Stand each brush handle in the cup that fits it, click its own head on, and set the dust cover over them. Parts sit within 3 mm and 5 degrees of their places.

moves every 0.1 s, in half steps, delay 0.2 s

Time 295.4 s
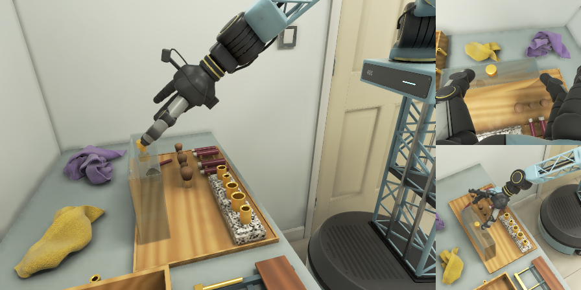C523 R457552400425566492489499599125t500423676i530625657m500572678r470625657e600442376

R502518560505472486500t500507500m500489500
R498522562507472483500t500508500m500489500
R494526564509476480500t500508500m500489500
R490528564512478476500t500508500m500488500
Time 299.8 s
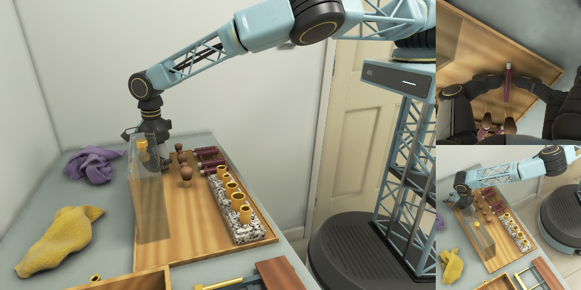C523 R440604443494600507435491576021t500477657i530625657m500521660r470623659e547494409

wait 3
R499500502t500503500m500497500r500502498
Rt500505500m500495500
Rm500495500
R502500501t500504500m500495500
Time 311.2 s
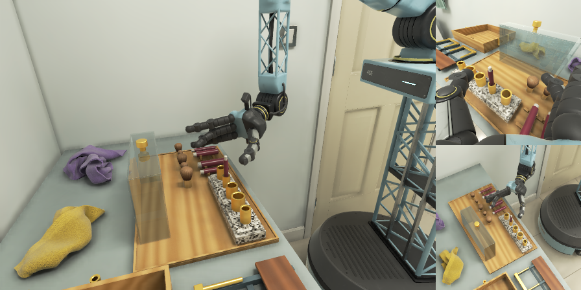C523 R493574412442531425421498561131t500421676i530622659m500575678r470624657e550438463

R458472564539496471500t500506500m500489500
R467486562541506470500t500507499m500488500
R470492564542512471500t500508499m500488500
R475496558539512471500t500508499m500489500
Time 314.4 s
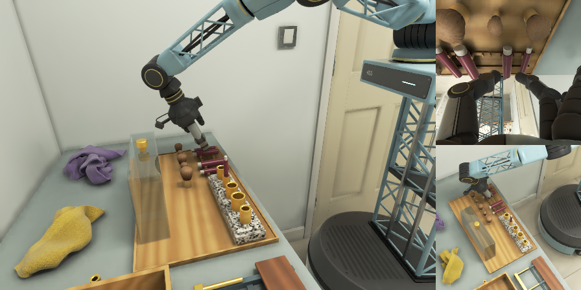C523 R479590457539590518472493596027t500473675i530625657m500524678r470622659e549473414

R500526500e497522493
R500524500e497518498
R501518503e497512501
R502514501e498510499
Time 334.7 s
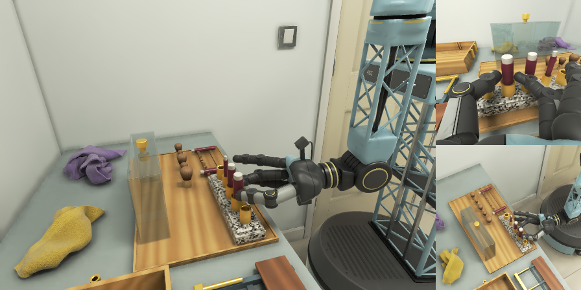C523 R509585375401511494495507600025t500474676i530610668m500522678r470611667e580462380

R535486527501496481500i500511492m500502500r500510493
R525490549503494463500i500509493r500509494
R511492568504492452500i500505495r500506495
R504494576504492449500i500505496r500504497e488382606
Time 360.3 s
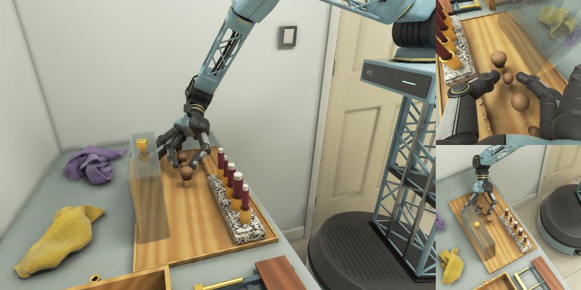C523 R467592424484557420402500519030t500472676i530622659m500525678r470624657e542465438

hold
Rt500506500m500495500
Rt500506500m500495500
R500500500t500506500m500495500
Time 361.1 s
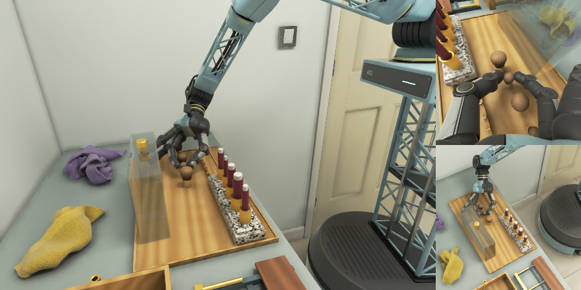C523 R467592424484558420402500520018t500479677i530621660m500520679r470624658e542465438

R516436494496508502500m500496499r500493505e525444488
R532426488491516503500i500500499r500494504e536424486
R554426474485528504500e547410484
R569432460482536505500i500504497r500497502e555406480
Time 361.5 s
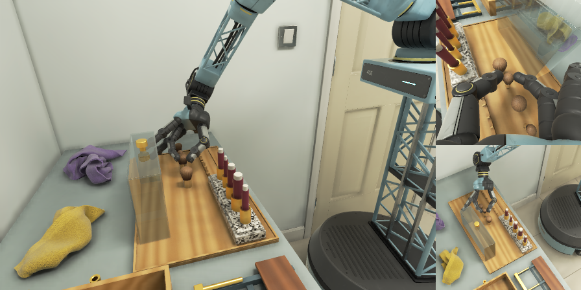C523 R469582423480556419403499524018t500478676i530614666m500520678r470615665e547454436

R575444438485534504500e562412467
R569456414493528503500e567422452
R565466396497524501500e573434441
R562470392500522500500e578440437
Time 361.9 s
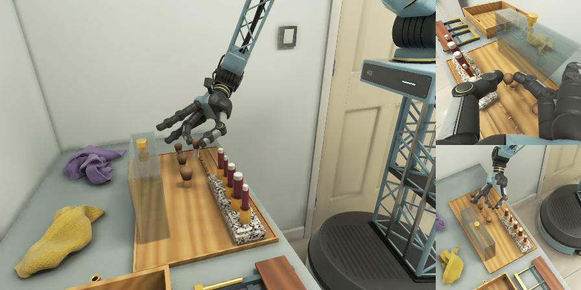C523 R482568414459546422411499546018t500478676i530614666m500520678r470611667e560435429

R562470392500520500500e579446438
R561468391500520500500e584450439
R561470391500520500500e588454439
R561470391500520500500e592458442
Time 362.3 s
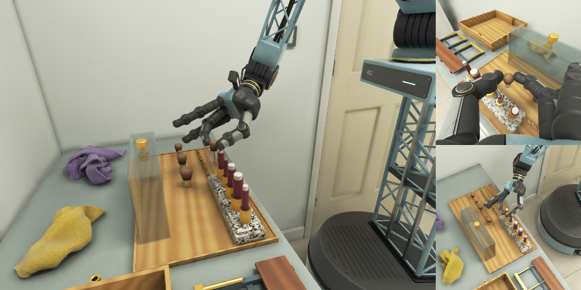C523 R495562392446546429420500560018t500478676i530615665m500520678r470611667e577423416

R543474396503518495500e589462452
R520478402510514490500e580464465
R504494427514510487500e554478479
R500512458514506487500
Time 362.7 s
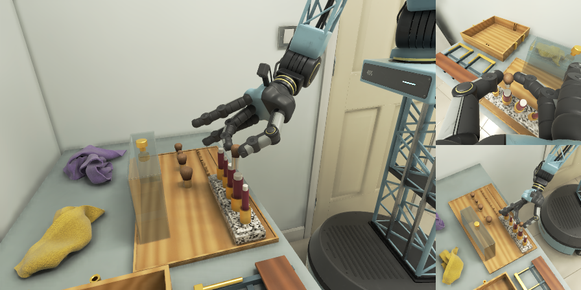C523 R506556370438549438429500571018t500478676i530615665m500520678r470611667e595415406

R497516483508502491500
R498508496505500496500
hold
hold
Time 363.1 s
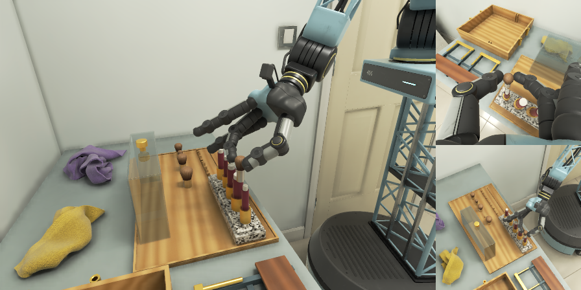C523 R506558361440557444432500573018t500478676i530615665m500520678r470611667e598414405

R508504506498500503500
R515508513495500507500t500507497m500491497
R515510513t500512495i500500499m500482494r500497502
R510508510498500503500t500516493i500498501m500476490r500493505
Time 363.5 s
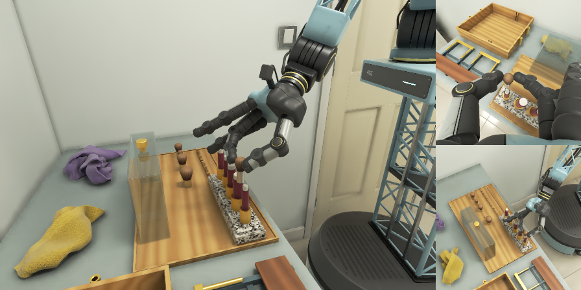C523 R508559362439556444432499573018t500479676i530615665m500520678r470611667e598415403

R504508505i500496502r500492505
R502508501i500498501r500492505
R500510500i500501500r500493503
R501510503r500494503
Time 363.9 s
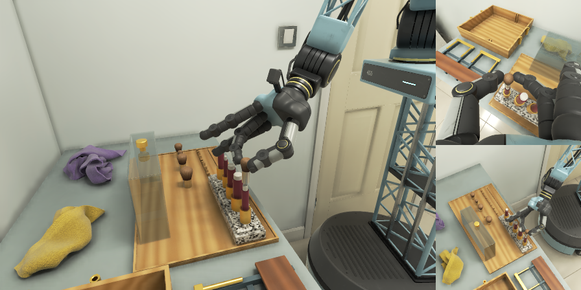C523 R509561364438554443432499573015t500480675i530606672m500519677r470603672e597417402

R501512503i500503498r500495502
R500514500i500500499r500496502
R500514500i500497501
R500514500e496512488
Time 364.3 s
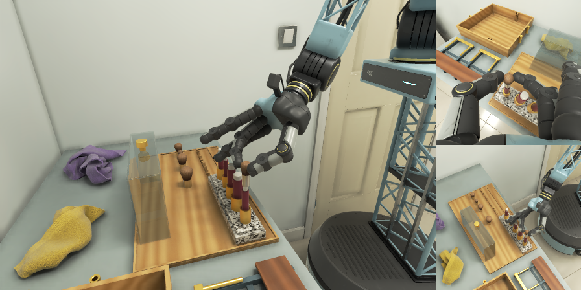C523 R509563364438554443432499573015t500480675i530608670m500519677r470597675e596419401

R500514500i500493504e496512488
R500514500i500492504r500499500e497510491
hold
R502508501
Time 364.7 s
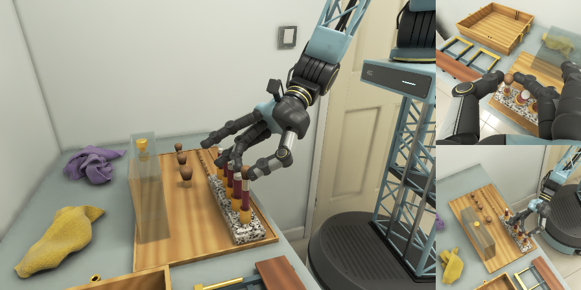C523 R509565364438554443432499573015t500480675i530603673m500519677r470595676e595420399

Ri500496502
hold
Rt500511496i500498501m500482493
R500504500t500504499i500501499m500494498
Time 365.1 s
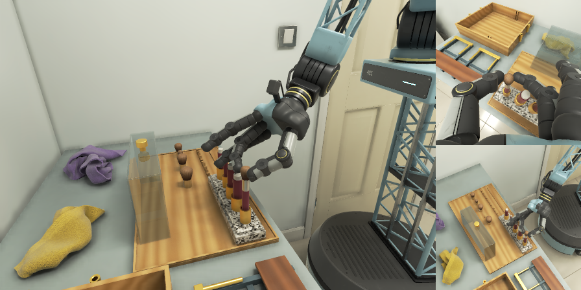C523 R509565364438554443432499573015t500480675i530596676m500519677r470594676e595421399

R500500500t500499500i500502499m500500501
Rm500501500
Rt500499500
Rm500500499
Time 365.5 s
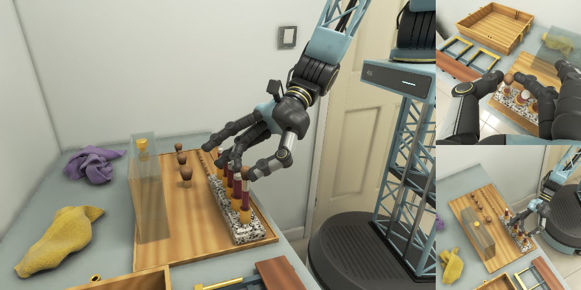C523 R509565364438554443432499573019t500479675i530597675m500521678r470594676e595420400

Rt500497500i500502499m500502500r500502499
Rt500496500m500503500
hold
Ri500511494r500511494
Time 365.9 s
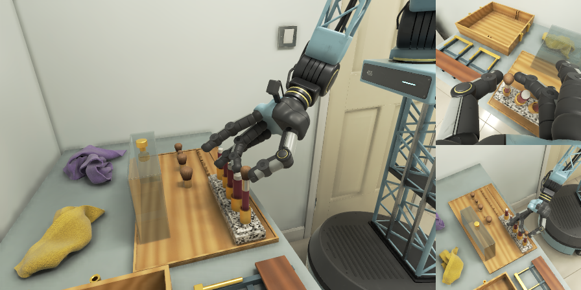C523 R509565364438554443432499573023t500476675i530598675m500522678r470595675e595420399

Rt500498500i500516490r500519489
Ri500518488r500518490
Ri500515489m500501500r500513492
R500498500i500510492r500510493
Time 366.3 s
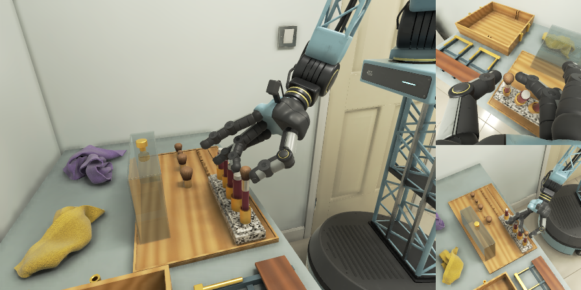C523 R509565364438554443432499573027t500474676i530615665m500524678r470614665e595420399

R505484503i500507494r500509493
R509464511500502500500
R499458533500512500500i500503498
R481466555501526498500r500501499e528472512
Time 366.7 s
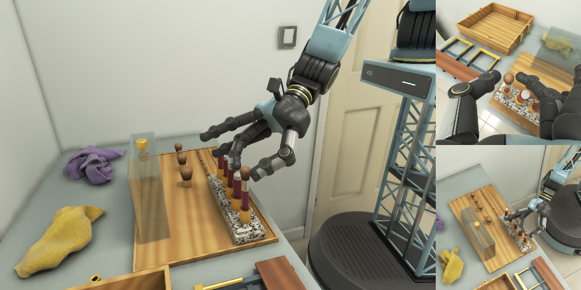C523 R510561365438554444432499574028t500473676i530623658m500525678r470624658e597417402

R460486575499536497500e516490499
R447504590499538497500e496508492
R439520602501536498500r500502498
R438526603501532498500
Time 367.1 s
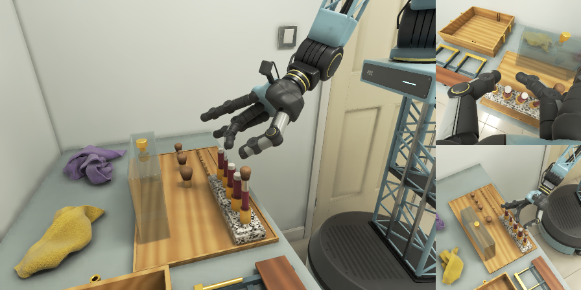C523 R502558380428555458450500587028t500473676i530625657m500525678r470623659e600414403

R439528602500530500500
R438528603500530500500e459534496
R439528602503530499500e460536494
R440528600503528499500e457536499
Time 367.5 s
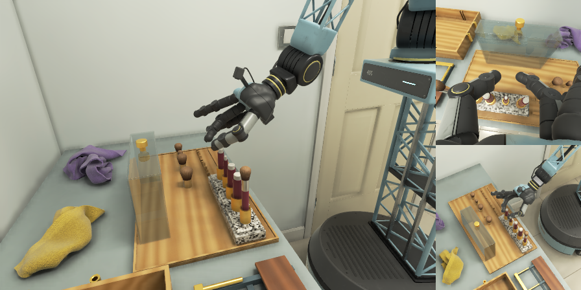C523 R489563402421556475471501596028t500473676i530625657m500525678r470623659e590420404

R439530602501530498500e454540500
R439536599501532498500e456546496
R445542586501532498500e460554487
R455550571501532498500e464562475
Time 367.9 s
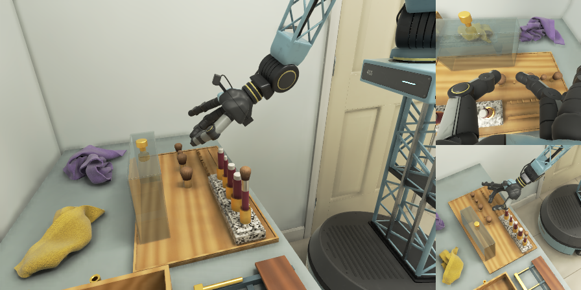C523 R476570423418557493492500600028t500473676i530625657m500525678r470623659e581428404

R470552547500524500500e471562472
R486552524500512500500e475556476
R497536508e485538483
R500514500502502501500e495516489
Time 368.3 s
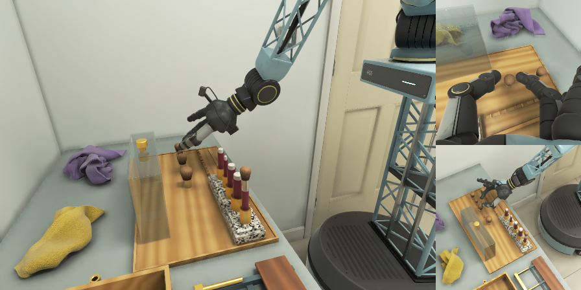C523 R469581435419558506508500600028t500473676i530625657m500525678r470623659e574440401

Re501504496
hold
Rt500498500m500501500
R497504501t500495500m500505500
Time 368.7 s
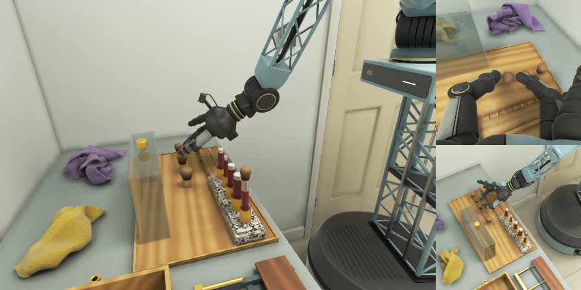C523 R469583435419558507509500600029t500473676i530625657m500525678r470623659e573442400

R493508503t500494500
R491516503m500504500
R492520502
R492522502
R490522500
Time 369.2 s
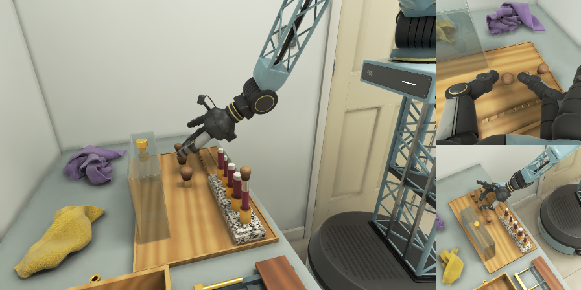C523 R467585435419558507509500600038t500468676i530625657m500530678r470623659e571445400

R492520502e491522496
R494516501e493518495
R498508499e497510498
Re498502499
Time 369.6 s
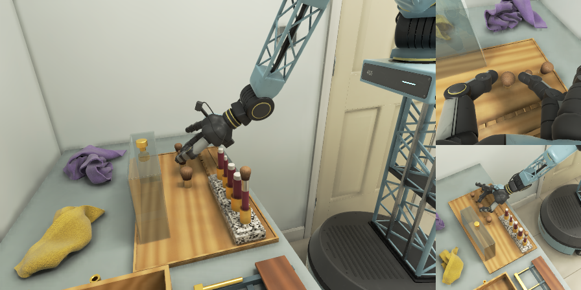C523 R465590435419558507509500600039t500467676i530625657m500530678r470623659e569449399

hold
R500500500
Rt500501500m500499500r500502498
R499502502t500504500m500496500
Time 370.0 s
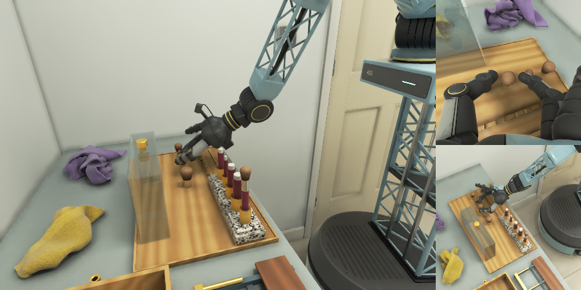C523 R465590435419558507509500600039t500467676i530625657m500530678r470623659e568450399

R499504502m500495500
Rt500504500m500495500r500502498
Rt500504500m500495500
Rt500504500m500495500
Rt500504500m500495500
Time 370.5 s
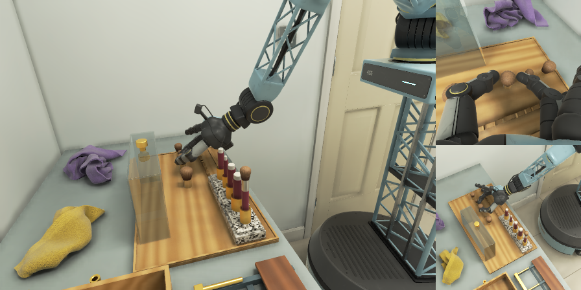C523 R465591435419558507509500600030t500471676i530625657m500525678r470622659e568450399

Rt500501500i500499501m500497499r500502498
Rt500502499i500495504m500496498r500499500
Rt500504499i500494505m500494498r500498502
Ri500493506r500498502
